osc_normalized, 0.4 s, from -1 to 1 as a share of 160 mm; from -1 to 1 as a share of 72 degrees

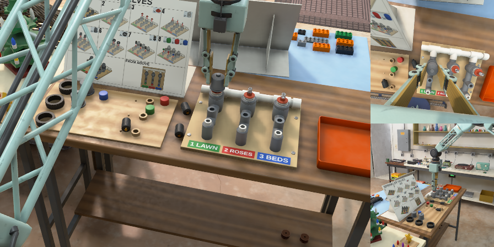R 789 -535 933, 0 0 -100, -43 -91 0, 38. Base. Camera -273 -190 1662, 75 -18 -63, -21 -98 3

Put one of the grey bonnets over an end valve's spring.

[0.005, 0.002, -0.033, 0.000, 0.000, 0.000, 0.61, 0.000, 0.000, 0.000]
